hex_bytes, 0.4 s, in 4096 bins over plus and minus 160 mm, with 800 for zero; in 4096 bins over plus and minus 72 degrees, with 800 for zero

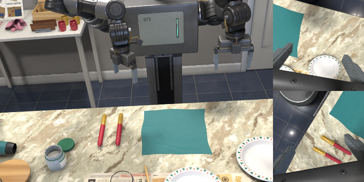R -125 791 1179, 0 100 1, 69 0 -72, 110. L 298 719 1079, 0 100 0, 100 0 -4, 110. Base. Camera 987, -6 60 80, 100 10 0

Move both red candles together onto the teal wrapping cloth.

54A8EAA007FB7F5C72000800800800800800800000800800800
